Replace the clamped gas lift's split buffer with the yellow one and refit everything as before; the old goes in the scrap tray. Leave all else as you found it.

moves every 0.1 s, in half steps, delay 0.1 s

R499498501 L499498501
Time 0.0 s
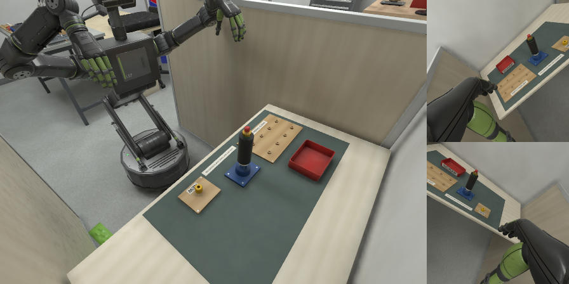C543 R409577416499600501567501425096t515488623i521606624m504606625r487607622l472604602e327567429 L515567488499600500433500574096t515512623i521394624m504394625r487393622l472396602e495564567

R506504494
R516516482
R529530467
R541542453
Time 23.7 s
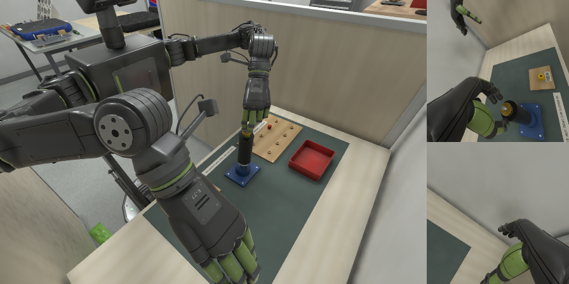C543 R500584282499600500576501435096t515488623i521606624m504606625r487607622l472604602e409555313 L525602379499600501519500598038t515480624i524427625m506427625r490460566l479461559e537566476

L498540501
L500526504
L499512503
hold
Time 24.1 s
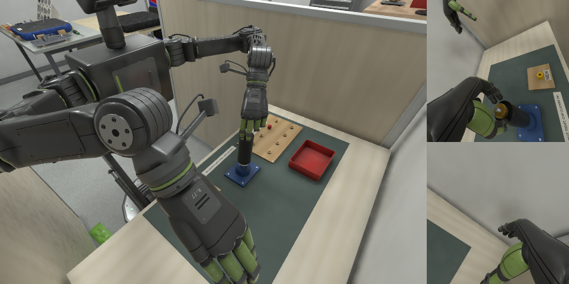C543 R500584282499600500576501435096t515488623i521606624m504606625r487607622l472604602e409555313 L525608379500600500519500598038t515480624i524427625m506426625r490460566l479461559e537569477

hold
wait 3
L498498504
hold
L499500503
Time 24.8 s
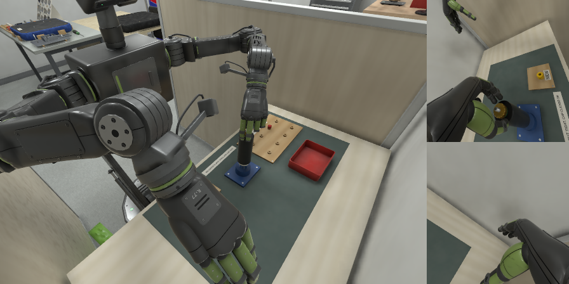C543 R500584282499600500576501435096t515488623i521606624m504606625r487607622l472604602e409555313 L525608380500600500519500598038t515480624i524427625m506426625r490460566l479461559e537569477

hold
hold
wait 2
L498500501
L498502501
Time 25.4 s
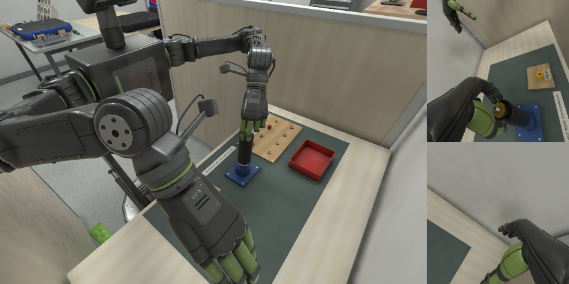C543 R500584282499600500576501435096t515488623i521606624m504606625r487607622l472604602e409555313 L525609380500600500519500598038t515480624i524427625m506426625r490460566l479461559e537569477

L497502502
L497502502
hold
hold
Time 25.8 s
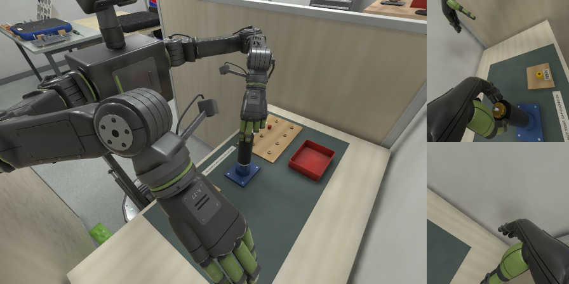C543 R500584282499600500576501435096t515488623i521606624m504606625r487607622l472604602e409555313 L525609380500600500519500598038t515480624i524427625m506427625r490460566l479461559e537570478

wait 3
L498500501
hold
hold
L501494502m501500501
L503490501t500494500i500506500m500505500e500490496
L502490499t500497500i500502500m500501500
Lt501489498i499505499m500505498r500500499l500500499
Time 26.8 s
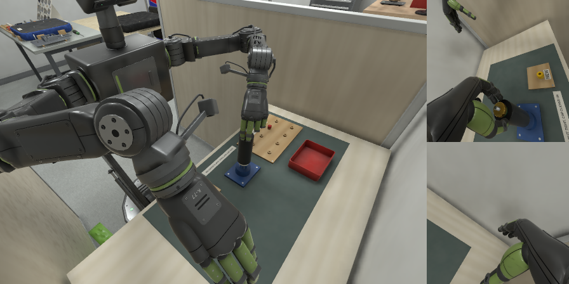C543 R500584282499600500576501435096t515488623i521606624m504606625r487607622l472604602e409554313 L526608380500600500519500598032t515477624i524430625m506429625r490460566l479461559e537568477

Lt501482495i499508498m500508497r500500497l500500497
Lt500497500i500504500m500504500r500500501l500500501
L498496501t500504501m500502501l500500501
Lt500499500i500499500m500499501r500500502
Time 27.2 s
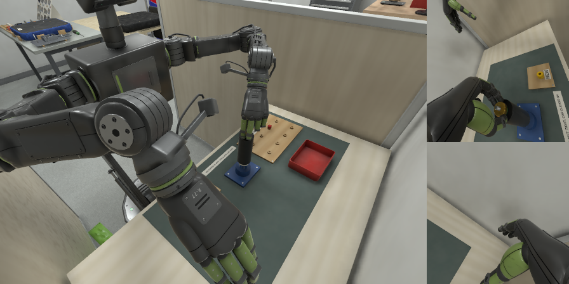C543 R500584283499600500576501435096t515488623i521606624m504606625r487607622l472604602e409554313 L526608380500600500519500598025t515474624i524433625m506433625r490460565l479461559e537568477

Lt501489497i499503499m500502499r500499498l500499498
Lt502480494i499508498m500508497r500500497l501500497
Lt502480494r500500497l501500497
L497496499500498500500t501482495i499508498r500500497l501500497
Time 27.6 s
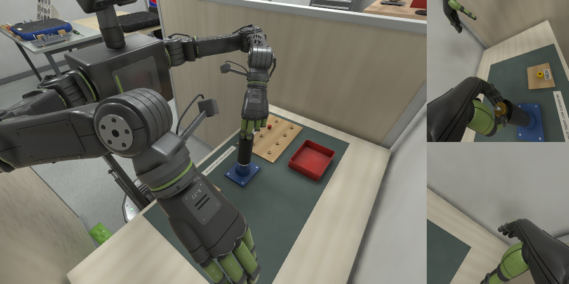C543 R500584282499600500576501435096t515488623i521606624m504606625r487607622l472604602e409554313 L526608380500600500519500598022t515471623i524434625m507435624r490460563l479461557e537568478

L497496499500482500500r500500497
L496496500500464500500i499508498r500500497l500500498
L497496499500446500500t503482495r500500497l500500498
L498498501500432500500m499507498l500500498
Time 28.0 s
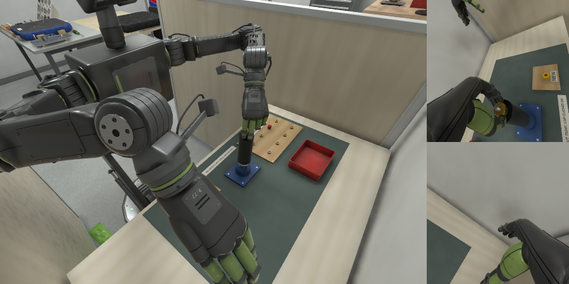C543 R500584282499600500576501435096t515488623i521606624m504606625r487607622l472604602e409554313 L526608380500600500495500600021t513471623i524435625m507435624r491460560l479461554e537566478

L498498501500424500500t506482495r500499497l500499498
L497498499500426500500
L497498499500452500500e498480475
L497498499500480500500r499499499l500499499
